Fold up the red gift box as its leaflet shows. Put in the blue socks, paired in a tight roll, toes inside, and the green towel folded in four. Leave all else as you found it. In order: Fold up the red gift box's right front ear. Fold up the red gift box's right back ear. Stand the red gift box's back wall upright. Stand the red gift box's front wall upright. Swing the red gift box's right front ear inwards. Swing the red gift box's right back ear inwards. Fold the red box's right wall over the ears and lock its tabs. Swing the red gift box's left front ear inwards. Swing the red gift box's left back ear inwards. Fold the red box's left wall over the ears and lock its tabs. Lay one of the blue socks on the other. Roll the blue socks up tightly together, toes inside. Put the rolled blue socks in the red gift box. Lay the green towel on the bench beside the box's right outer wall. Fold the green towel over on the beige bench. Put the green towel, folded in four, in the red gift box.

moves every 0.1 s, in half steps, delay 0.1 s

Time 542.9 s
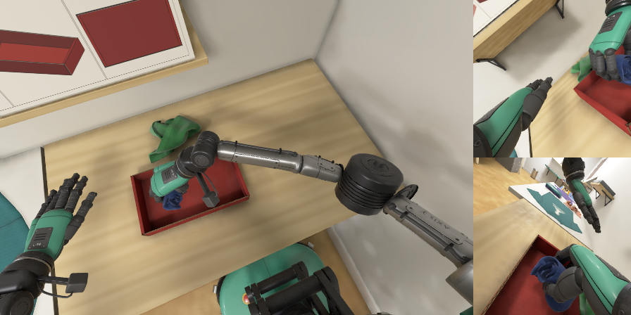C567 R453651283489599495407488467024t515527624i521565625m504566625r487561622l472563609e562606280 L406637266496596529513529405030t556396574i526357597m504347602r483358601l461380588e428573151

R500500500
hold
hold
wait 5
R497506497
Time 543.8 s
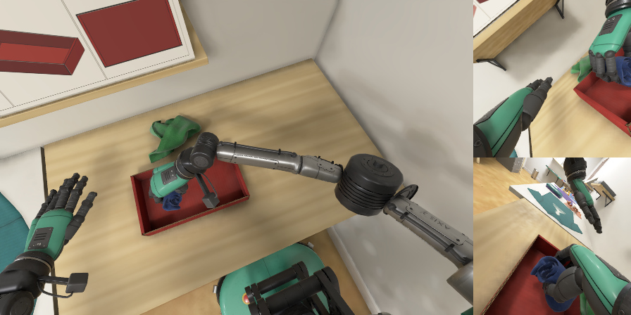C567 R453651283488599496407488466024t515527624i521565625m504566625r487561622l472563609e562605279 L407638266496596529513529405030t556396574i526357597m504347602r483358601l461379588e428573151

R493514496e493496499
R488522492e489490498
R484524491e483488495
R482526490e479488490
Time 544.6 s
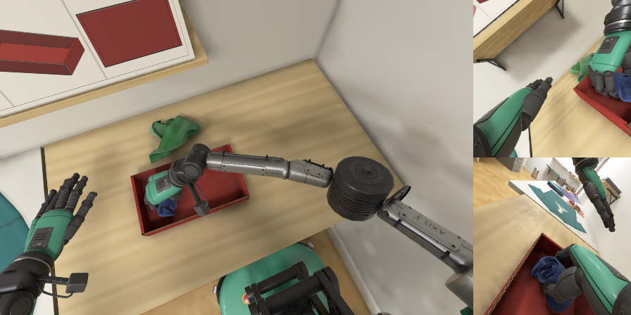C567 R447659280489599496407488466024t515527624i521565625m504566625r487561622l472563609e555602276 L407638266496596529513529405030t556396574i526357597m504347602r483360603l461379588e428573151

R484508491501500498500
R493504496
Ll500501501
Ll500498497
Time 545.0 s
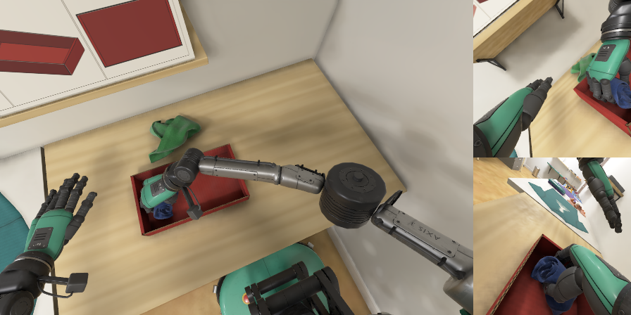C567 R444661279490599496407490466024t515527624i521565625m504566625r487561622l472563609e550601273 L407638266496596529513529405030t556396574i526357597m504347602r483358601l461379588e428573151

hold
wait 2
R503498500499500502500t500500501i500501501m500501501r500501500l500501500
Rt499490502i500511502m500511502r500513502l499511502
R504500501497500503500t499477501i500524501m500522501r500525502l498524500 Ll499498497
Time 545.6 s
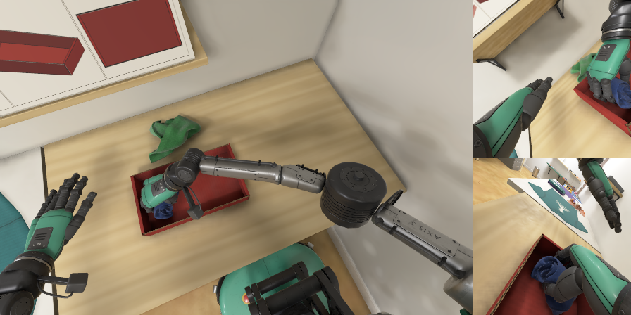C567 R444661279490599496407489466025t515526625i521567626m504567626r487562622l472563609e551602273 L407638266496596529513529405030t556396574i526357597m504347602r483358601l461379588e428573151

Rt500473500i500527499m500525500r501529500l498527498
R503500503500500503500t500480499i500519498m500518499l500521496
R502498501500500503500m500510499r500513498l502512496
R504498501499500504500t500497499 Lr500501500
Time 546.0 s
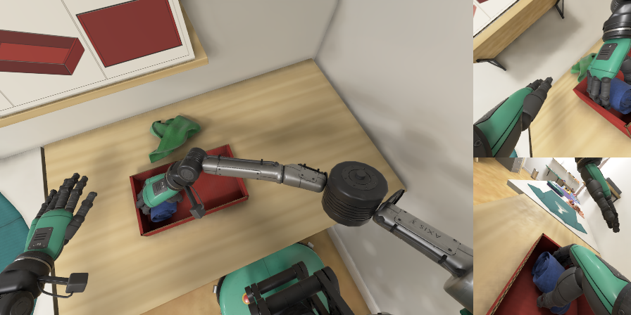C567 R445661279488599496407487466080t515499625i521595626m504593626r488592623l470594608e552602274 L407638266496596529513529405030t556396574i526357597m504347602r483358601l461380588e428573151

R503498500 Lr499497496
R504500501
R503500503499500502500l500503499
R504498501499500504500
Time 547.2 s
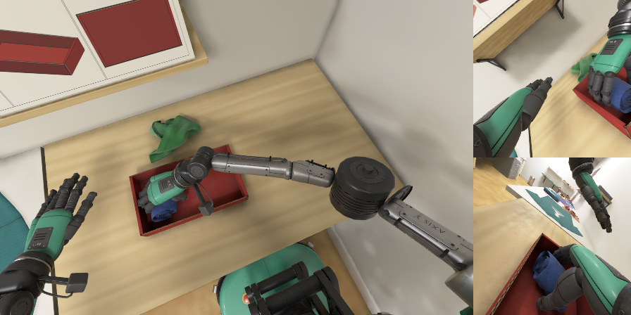C567 R446660280480598492408478467083t515498624i521596625m504596626r487597622l472597606e557604277 L407637266496596529513529405030t556396574i526357597m504347602r483358601l461379588e428573151

R507488504492500525500e536516513
R509488508489500528500e537526506
R508488507489500528500
R509488505489500528500
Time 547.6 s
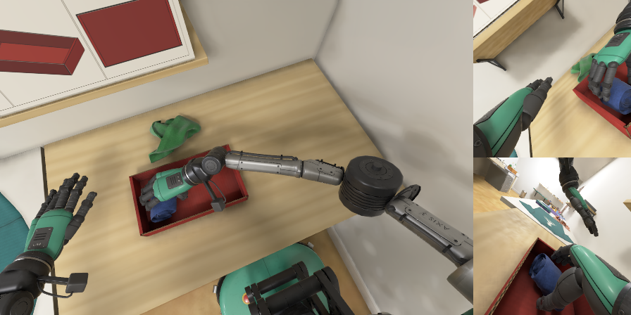C567 R447657281463592486414461469083t515498624i521596625m504596626r487597622l472597606e564608279 L407637266496596529513529405030t556396574i526357597m504347602r483358601l461379588e428573151

R507488504489500528500
R507492504492500522500
R503494503494500516500
R502496501498500509500
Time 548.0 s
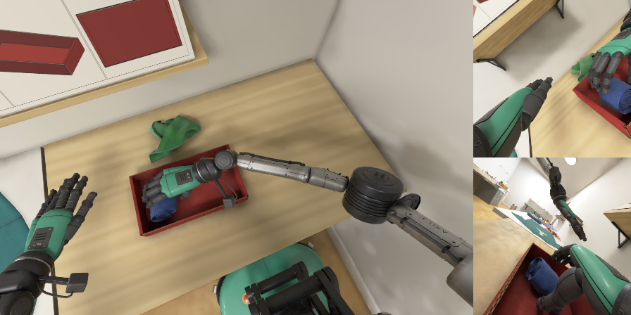C567 R448655282448583481422445472083t515498624i521596625m504596626r487597622l472597606e570616277 L407638266496596529513529405030t556396574i526357597m504347602r483358601l461379588e428573151

hold
hold
R496498505
R491494508
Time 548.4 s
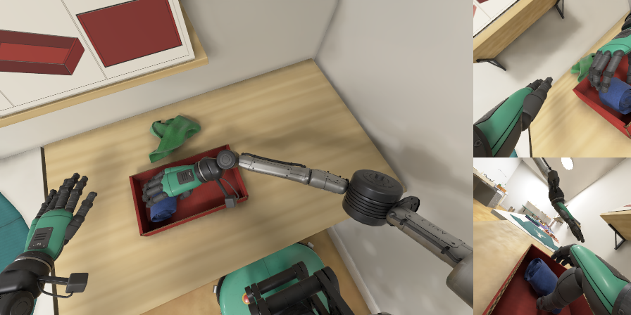C567 R448655282446582480423443472083t515498624i521596625m504596626r487597622l472597606e570618276 L407638266496596529513529405030t556396574i526357597m504347602r483358601l460379588e428573151

R485492511 Ll500501501
R482492508 Ll500498497
R479494506
R475496502e470484495
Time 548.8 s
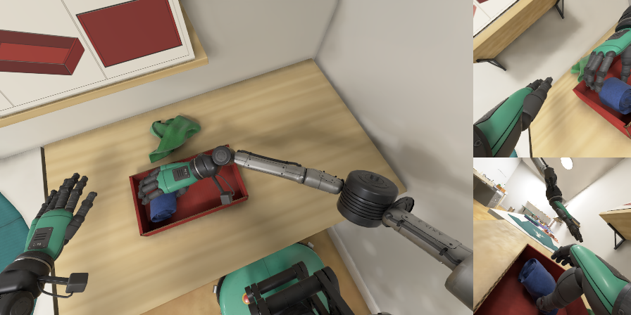C567 R445653284446582480423443472083t515498624i521596625m504596626r487597622l472597606e566616275 L407638266496596529513529405030t556396574i526357597m504347602r483358601l461380589e428573151

R473498498e468482494
R474500496e470482492
R474500493e470484489
R475500492e471486488
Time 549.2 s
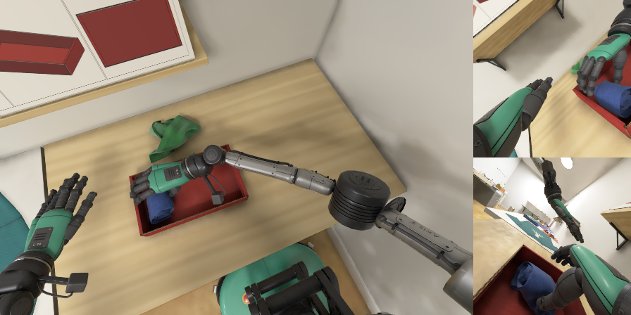C567 R439653283446582480423443472083t515497624i521596625m504596626r487597622l472597606e560613273 L407637266496596529513529405030t556396574i526357597m504347602r483358601l461379588e428573151

R480498493e477488490
R488500495e485490492
R494500498e493494496
hold
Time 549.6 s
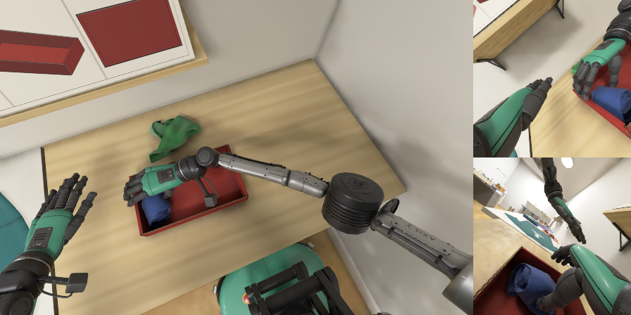C567 R436653282446582480423443472083t515497624i521596625m504596626r487597622l472597606e555611271 L407637266496596529513529405030t556396574i526357597m504347602r483358601l461379588e428573151

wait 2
Lr500496495
Lt510508505i499504506m500502503
Lt523532521i498513514m500513512r501502502
Lt514562538i496529523m500524517r502516513l503503504
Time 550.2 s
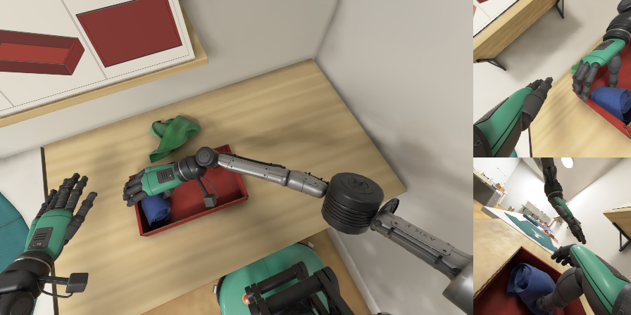C567 R436653282446582480423443472083t515497624i521596625m504596626r487597622l472597606e555610271 L407638266496596529513529405031t558398575i526357598m504347602r483357600l461379588e428573151

Lt480585544i496530520m500537518r504525517l506507507
Lt441586530i497520512m500534512r503526514l510514512
Lt450556511i498511505r502517507
Lt467529499r501508502l504507505
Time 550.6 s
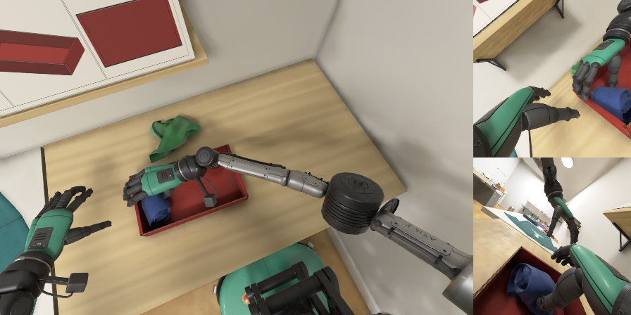C567 R436653282446582480423443472083t515497624i521596625m504596626r487597622l472597606e555610271 L407638266496596529513529405082t550483624i522389622m504385624r486383619l468388597e428573151

Lt487510497r501505501
hold
hold
Lr500501500
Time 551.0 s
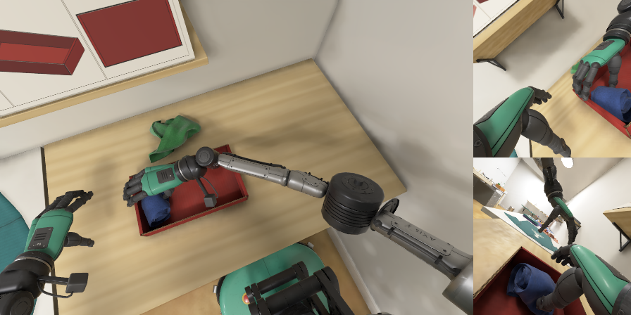C567 R436653282446582480423443472083t515497624i521596625m504596626r487597622l472597606e555610271 L407638266496596529513529405096t516512623i521394624m504394626r488392621l471395602e428573151

Re499508492
Rt500503500i500497500m500498500r500499500l500499500 Lt500494502i500506502m500502500r500503500l501502501
R513496503t500508500i500492500m500493500r500493500l500495502 Lt500488502i500511502m500508500r500508500l501506503
R529488512501500496500t500512500i500487500m500488500r500489500l500493503 Lt500486501i500514501m500511500r500512500l501509505
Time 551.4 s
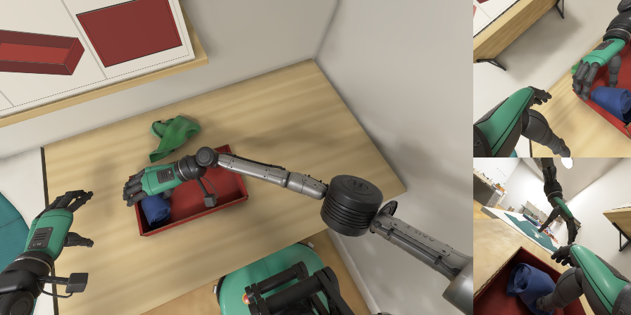C567 R436653282446582480423443472082t515498624i521595625m504596626r487597622l472597606e555611270 L407637266496596529513529405096t515511623i521395624m504394626r488394622l472396602e428573151

R548480524501506493500t500512500i500487500m500488500r500489500l500490503 Lt500490500i500511500m500511500r500512500
R559470530502514491500t500501500i500499500m500500499r500493500 Lt500491499i500509499m500511500r500512500l500505502
R565464535502522491500t500505500i500497500m500499500r500493500l500491500 Lt499490500i500510500m500512500r500512500l500507503
R564458540502526491500t500503500i500497500m500495500r500497500l500498500 Lt499490500i500510500m500512500r500511500l500508502
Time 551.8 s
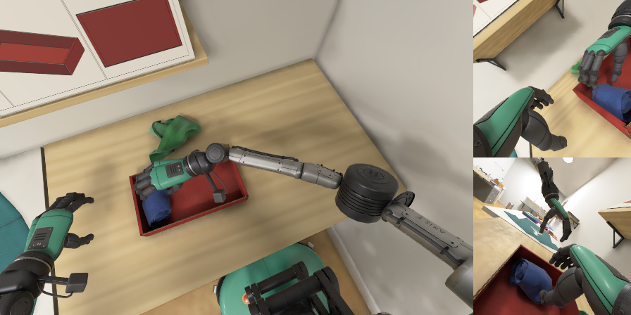C567 R444650286449584484419446475058t515510624i521582625m504584625r487585622l472586610e566612278 L407638266496596529513529405071t516496625i521411626m504408626r488409622l473405607e428573151

R561460543501526493500m500495500r500497500l500498500 Lt500496500i500505500m500505500r500505500l500510502
R557462544501526493500t500499500i500499500m500499500 L499500502t500497500i500503500m500505500r500504500
R553468546501528493500t500505500i500497500m500500499 L497502513t501500500m500501500r500502500l500505500
R549474548499528492500t500501500i500499500m500498500 L493506526499502502500t500495500i500504500m500503500
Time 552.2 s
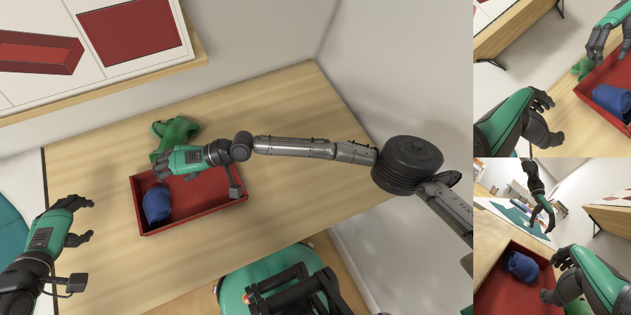C567 R457642295451587494413451490053t515512624i521580625m504581625r487580622l472583610e583602290 L407638266496596529513529405054t515487625i521420626m505418626r488419622l472416609e428573151

R547488546499530492500t500503500i500498500m500499500e538444520 L491510540497508500500t500501500i501500500m499501500
R544496547498530493500t500499500i500501500m500498500e540492506 L496512553497512500500t500496499i500502499m500502499
R541500547498532496500m500499500e541528496 L505510561497514500500t500501500i500498500m500500499
R539500550498534496500 L517508563497514500500i500499500
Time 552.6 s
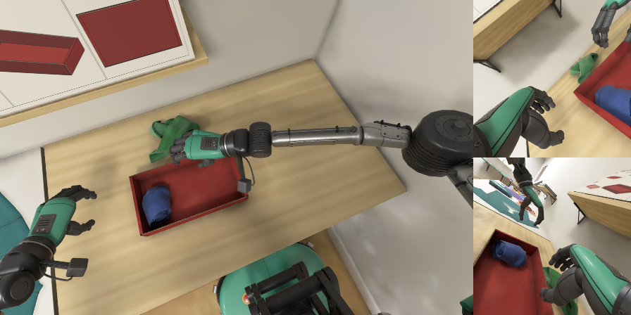C567 R466639304455589503411455508049t515515624i521578625m504580625r487580622l472582610e592591294 L405639273498596528508528404049t515486624i521422625m504421625r488420622l473418609e425577158

R537500551498534496500 L523508562497516500500m500499500
R537502551498532496500 L523510562497516500500
R535502552500532497500 L520512560496516502500
R532502555500532497500 L520514560496514502500
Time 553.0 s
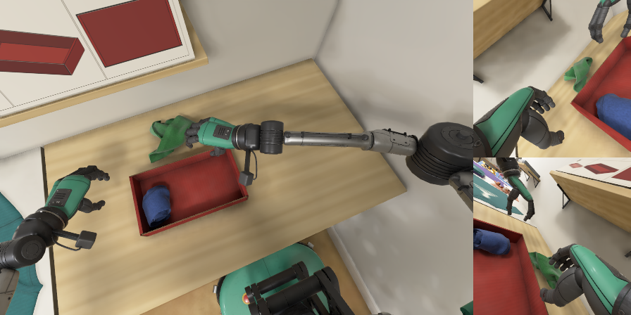C567 R474639315460591512414458529050t515514624i521579625m504579625r487580622l472582610e598598292 L409641286501597525498525403050t515486625i521421625m504420625r488420622l473418609e423583171

R529504555498532496500 L521516558497514500500
R526506555500532494500 L521518558497514500500
R521506555500532494500 L522520557496514502500
R519506554500530497500 L522520557496512502500
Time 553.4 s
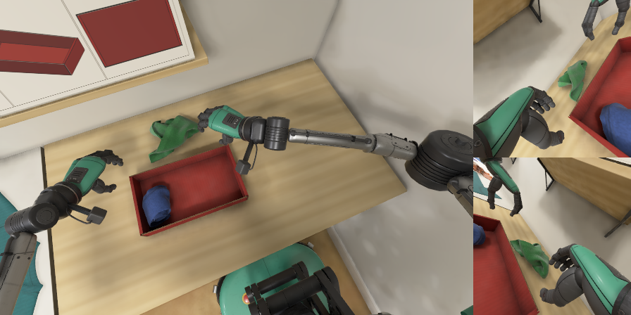C567 R481640327465592519421461548050t515514624i521579625m504579625r487580622l472582610e600602291 L413645298503597522488522403051t515486625i521421625m504420625r488420622l473418609e423589184

R516506546500526497500 L519516546499510502500
R511506533500518497500 L515512532500508500500
R504502517500510497500 L508506515
hold
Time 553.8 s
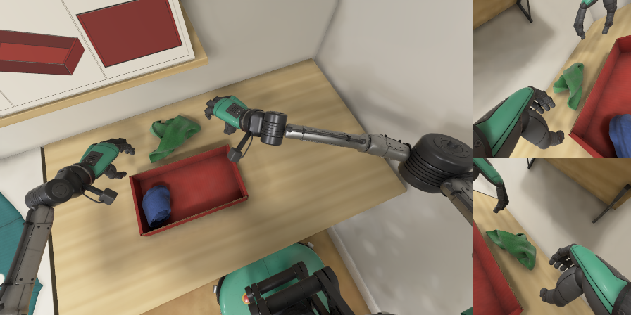C567 R484641336471593524430463561050t515514624i521579625m504579625r487580622l472582610e598604290 L417649307504598520480521404051t515486625i521421625m504420625r488420622l473418609e426593195

hold
hold
L499506504497496500500t500497500i500502500m500502501r500502500l500502500
L499512510496488502500t500492500i500505500m500507501r500505500l500507500
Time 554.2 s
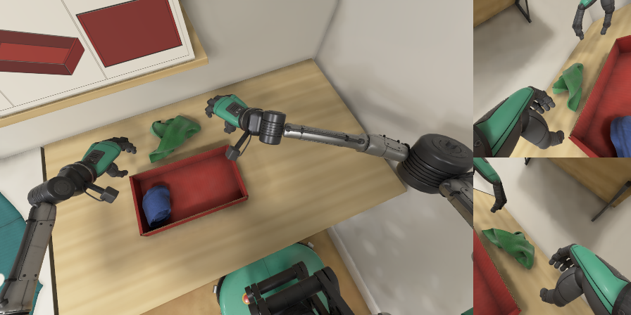C567 R484641337472593525431463562050t515514624i521579625m504579625r487580622l472582610e597604290 L417649308505598520480521404051t515486625i521421625m504420625r488420622l473418609e426593196

L501516517493482502500t500495500i500505500m500510500l500505500
L503520518490478502500t500495500i500505500m500506500r500505500l500505500e503488524
L506522521490476502500t500496500i500505500m500504500r500505500l500504500
L510522522490474502500t500496500i500504500r500505500
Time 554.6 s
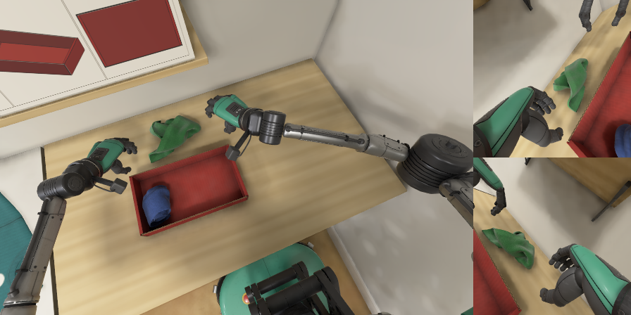C567 R484641337472593525431463562050t515514624i521579625m504579625r487580622l472582610e597604290 L417652311502599516490516402038t515480625i521426625m504429625r488425622l472424609e427593199

L511520523490474502500t500497499m500502499
L513520522492476501500t500492498i500504499m500503499
L514520520492478501500t500499500i500501500m499500500
L517522520492480501500m500499500
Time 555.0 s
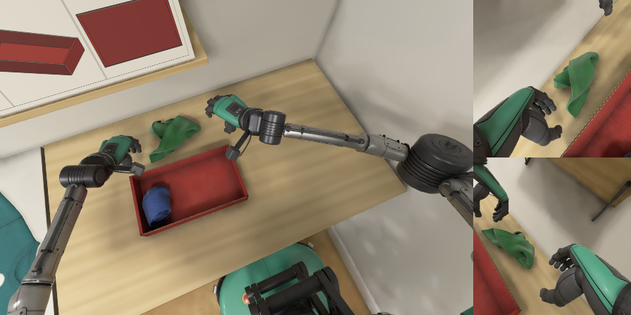C567 R484641337472593525431463562050t515514624i521579625m504579625r487580622l472582610e597604290 L419657315500600509508509401029t515475624i521431625m504431625r488430622l472428609e428592206

L524520524492484501500
L527518524492486501500
L531518522493492499500
L531516519494494500500
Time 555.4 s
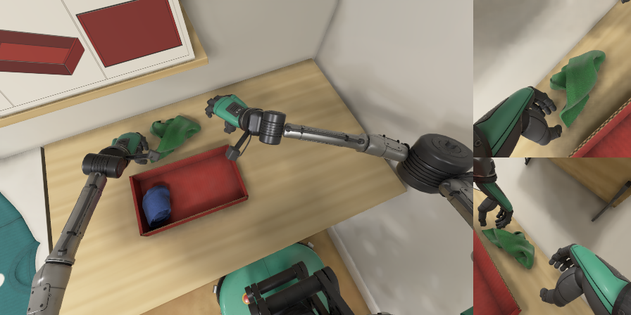C567 R484641337472593525431463562050t515514624i521579625m504579625r487580622l472582610e597604290 L424661320500600503520503402030t515475624i521431625m504431625r488430622l472428609e432593213

L524516513
L512514505
hold
hold
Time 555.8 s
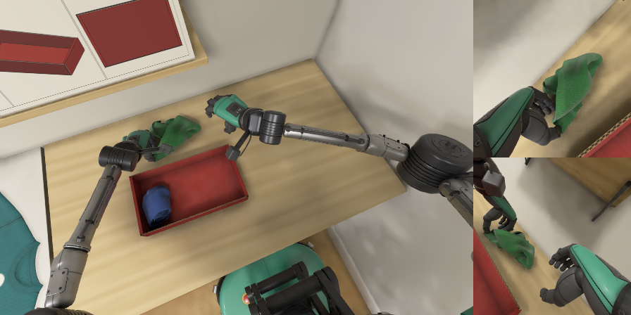C567 R484641337472593525431463562050t515514624i521579625m504579625r487580622l472582610e597604290 L428664322499600500522500403030t514476624i521431625m504431625r488430622l472428609e435595217

L500508500498500499500
L500508500
Lt502501500
L501508498500502500500t502498500i500503500m500502500r500503500l500503500
